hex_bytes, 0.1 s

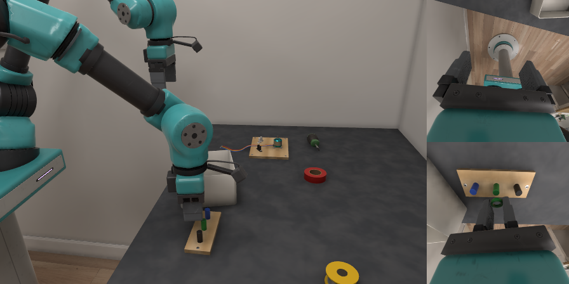R -60 411 590, 0 100 0, 3 0 -100, 21. L -150 205 940, 0 100 0, -16 0 -99, 94. Camera 470, -2 39 92, 100 4 0

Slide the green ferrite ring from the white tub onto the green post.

8208018037E97B3800D7F800800800800800800000
